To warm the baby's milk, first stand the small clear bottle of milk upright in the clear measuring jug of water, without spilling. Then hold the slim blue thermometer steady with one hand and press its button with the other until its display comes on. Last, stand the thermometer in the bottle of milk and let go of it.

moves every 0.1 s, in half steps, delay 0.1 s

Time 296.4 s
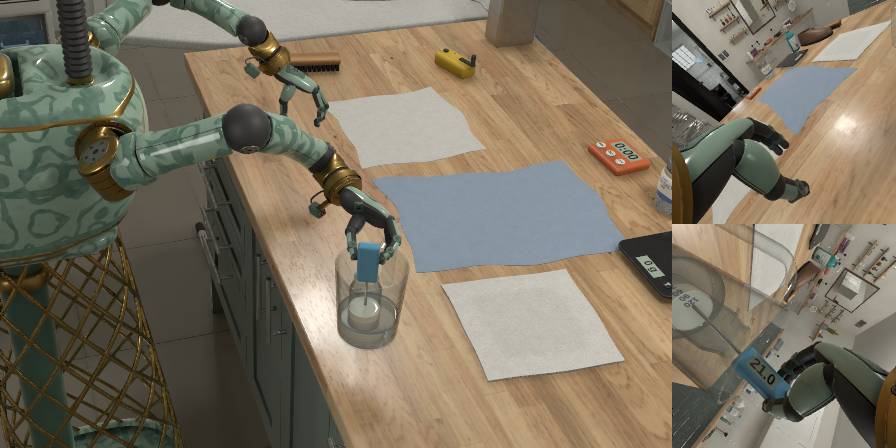C537 R525742551492529405600501492028t513517604i517557605m504558606e474693561 L494756672501598483400500493048t513491605i517430605m503430605e421702703

hold
hold
hold
Rt502519495i500487496m500494498
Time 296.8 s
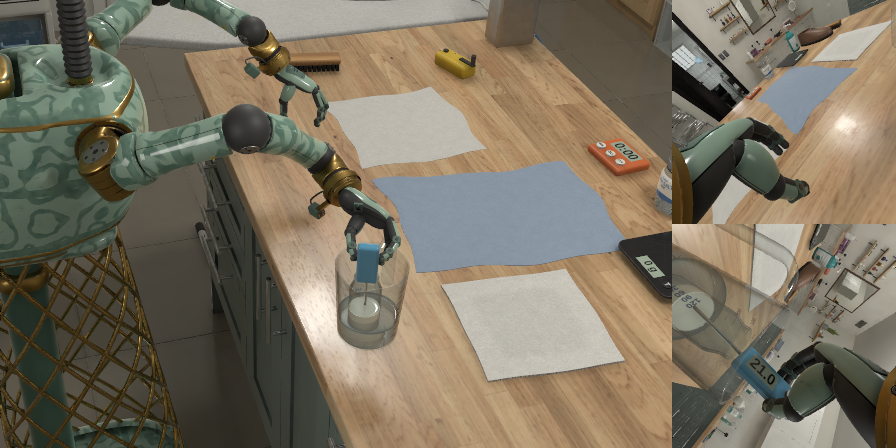C537 R524742551492530405600501492028t513517604i517557605m504558606e474693561 L494756672501598483400500493048t513491605i517430605m503430605e421702703

R497500497t501507499i500496499m500498499
Rt500499500i500501500m500501500
Rt500498500i500502500m500502500
Rt500497500i500503500m500503500
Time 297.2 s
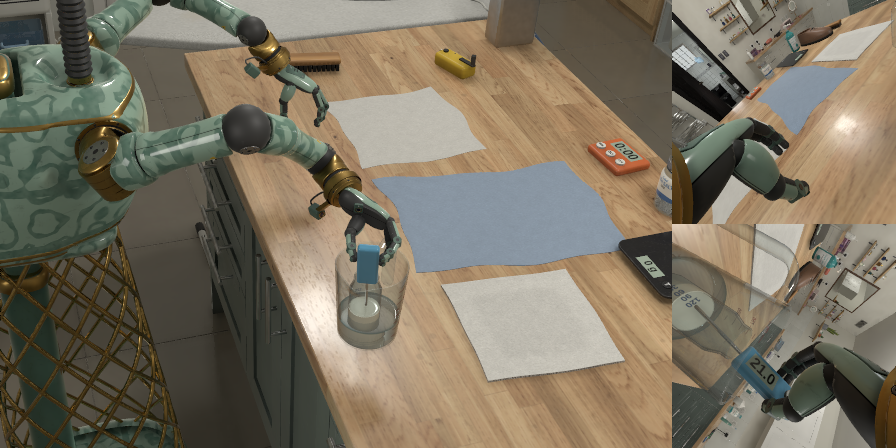C537 R525743550492530405600501492031t513515605i518559605m503559606e474693561 L495756672501598483400500493048t513491605i517430605m503430605e421702702

Rt500496500i500504500m500504500
Rt500493500i500508500m500508500
R496498501t500496500
R498494511t500499500
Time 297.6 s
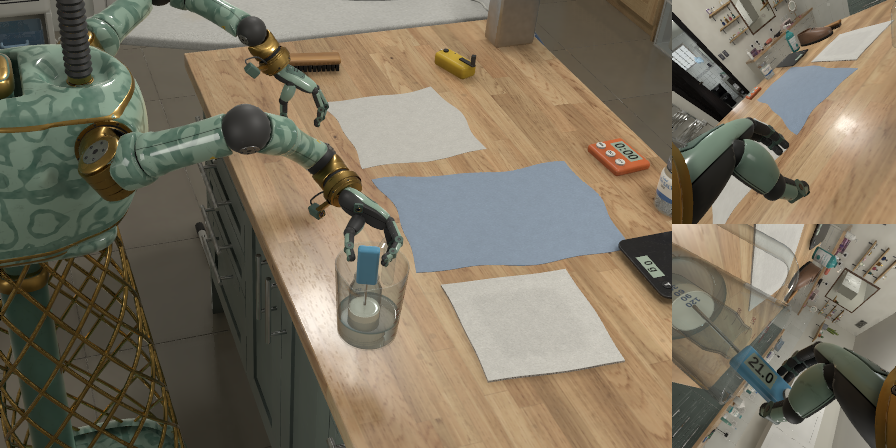C537 R524742550492530405600501492042t513510605i518565606m503565606e474693561 L494756672501598483400500493048t513491605i517430605m503430605e421702702

R500486525
R500476541
R499468556
R501456564
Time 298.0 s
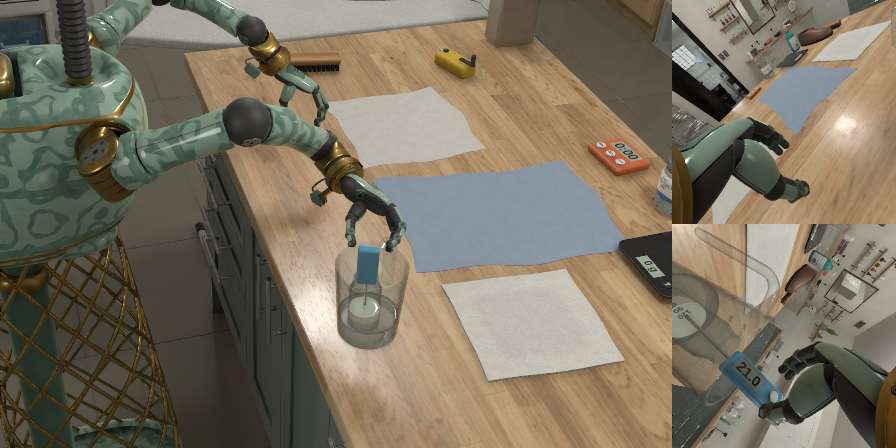C537 R525739557492530405600501492045t513510605i518568605m503568606e474692565 L495756672501598483400500493048t513491605i517430605m503430605e421702702

R501446564
R499442558
R499446549
R498460535
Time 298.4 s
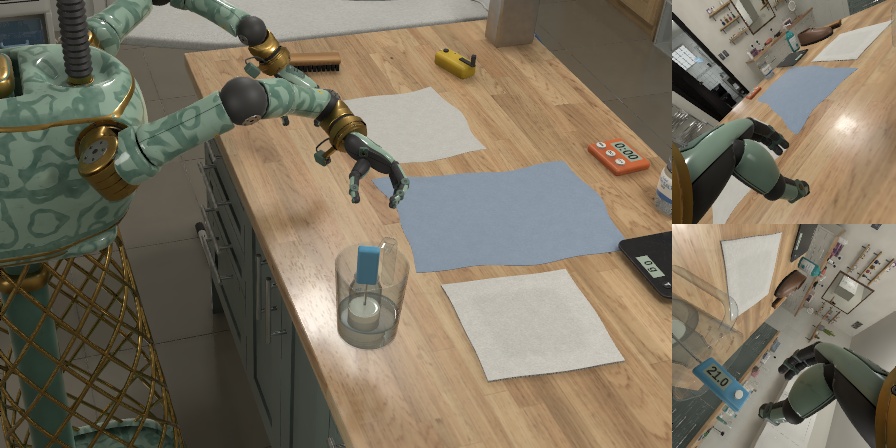C537 R526727571492530405600501492045t513510605i518568605m503568606e472690575 L494756672501598483400500493048t513491605i517430605m503430605e421702702

R499474523
R498486509
R498496499
hold
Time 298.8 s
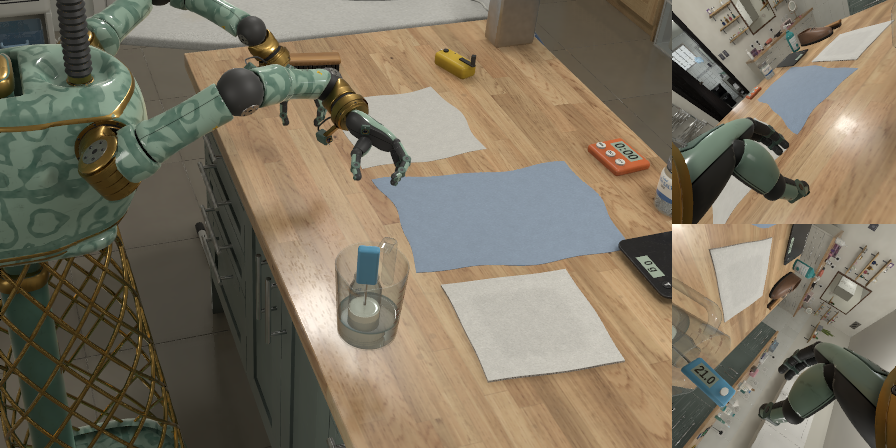C537 R526722576492530405600501492045t513510605i518568605m503568606e471689580 L494756672501598483400500493048t513491605i517430605m503430605e421702703

hold
hold
hold
hold
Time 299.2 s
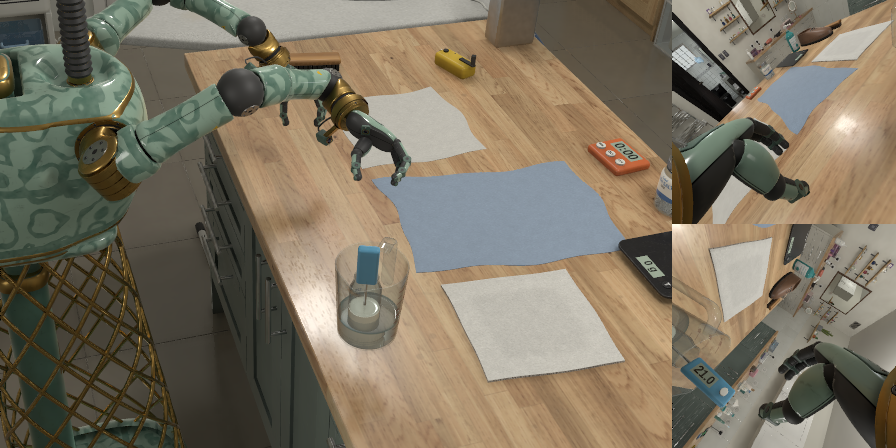C537 R527722576492530405600501492045t513510605i518568605m503568606e471689580 L494756672501598483400500493048t513491605i517430605m503430605e421702703

R497500495
hold
hold
hold
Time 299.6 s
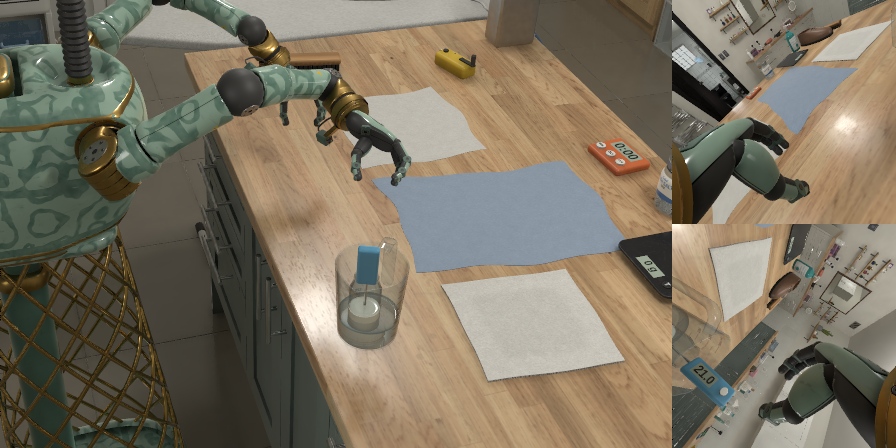C537 R527722576492530405600501492045t513510605i518568605m503568606e471689580 L494756672501598483400500493048t513491605i517430605m503430605e421702703

hold
hold
hold
hold
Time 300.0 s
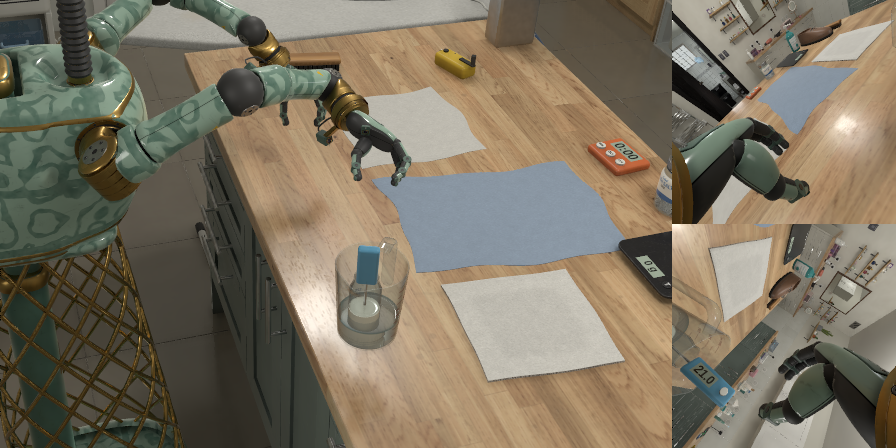C537 R527722576492530405600501492045t513510605i518568605m503568606e471689580 L494756672501598483400500493048t513491605i517430605m503430605e421702703

hold
hold
hold
hold
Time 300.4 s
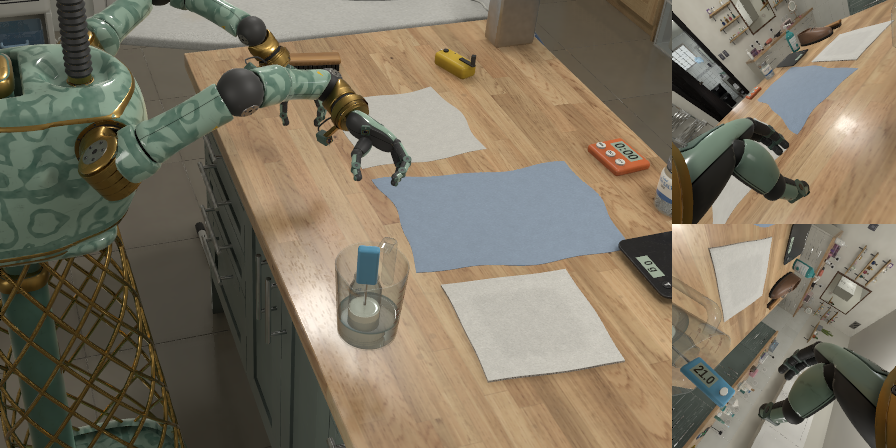C537 R527722576492530405600501492045t513510605i518568605m503568606e471689580 L494756672501598483400500493048t513491605i517430605m503430605e421702703

hold
hold
hold
hold
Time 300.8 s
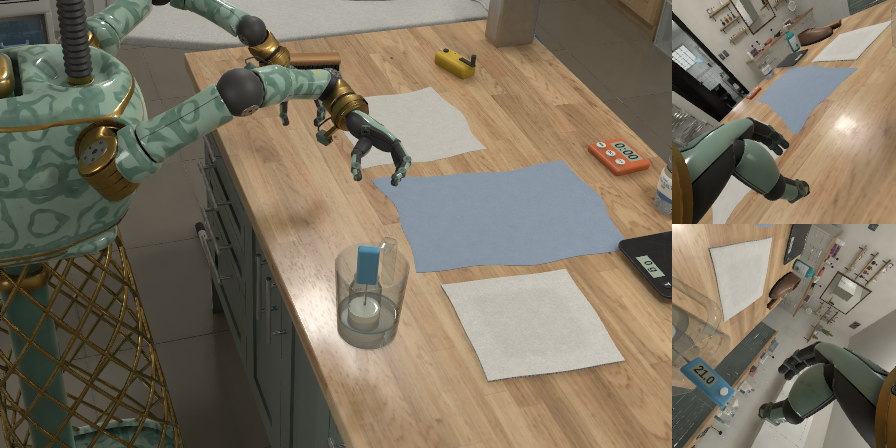C537 R527722576492530405600501492045t513510605i518568605m503568606e471689580 L494756672501598483400500493048t513491605i517430605m503430605e421702703

done
